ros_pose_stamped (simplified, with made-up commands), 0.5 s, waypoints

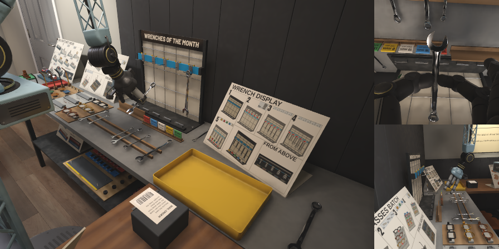R 565 -104 1003, 54 -7 -84, 14 99 1, 3, tips 0 -16 158, 30 96 175, 0 11 160, -30 105 172. Camera -171 -827 1437, 75 46 -48, 53 -84 3
pose: {position: {x: 0.5648, y: -0.1042, z: 1.0034}, orientation: {x: 0.067, y: 0.956, z: -0.016, w: 0.286}}
gripper: {position: 0.0035}
thumb: {thumb_x: 0.0000, thumb_y: -0.0160, thumb_z: 0.1582}
index: {index_x: 0.0303, index_y: 0.0963, index_z: 0.1753}
middle: {middle_x: 0.0000, middle_y: 0.0108, middle_z: 0.1600}
ring: {ring_x: -0.0303, ring_y: 0.1053, ring_z: 0.1715}

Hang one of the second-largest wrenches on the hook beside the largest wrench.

pose: {position: {x: 0.6198, y: -0.1408, z: 1.0314}, orientation: {x: 0.068, y: 0.882, z: -0.038, w: 0.464}}
gripper: {position: 0.0000}
thumb: {thumb_x: 0.0000, thumb_y: -0.0094, thumb_z: 0.1544}
index: {index_x: 0.0303, index_y: 0.0953, index_z: 0.1760}
middle: {middle_x: 0.0000, middle_y: 0.0018, middle_z: 0.1552}
ring: {ring_x: -0.0303, ring_y: 0.0998, ring_z: 0.1748}
